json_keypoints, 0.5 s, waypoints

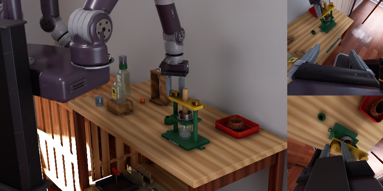R 463 -237 177, 3 0 -100, 28 -96 1, 38. L 281 8 285, 17 -66 -73, -98 -18 -7, 94. Base. Camera -990 -1099 813, 77 53 -36, 56 -83 -3
{"right": {"points": [460.1, -237.4, 297.1, 455.2, -209.8, 176.9, 471.1, -265.2, 177.4]}, "left": {"points": [260.4, 87.0, 373.3, 225.2, -2.4, 281.6, 337.1, 18.4, 289.3]}, "base": [0.0, 0.0, 0.000]}

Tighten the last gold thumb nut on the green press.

{"right": {"points": [460.2, -237.8, 296.6, 460.2, -228.3, 176.6, 465.6, -247.6, 176.7]}, "left": {"points": [260.0, 86.8, 373.5, 224.9, -2.7, 281.8, 336.7, 18.2, 289.6]}, "base": [-0.5, 0.2, 0.000]}
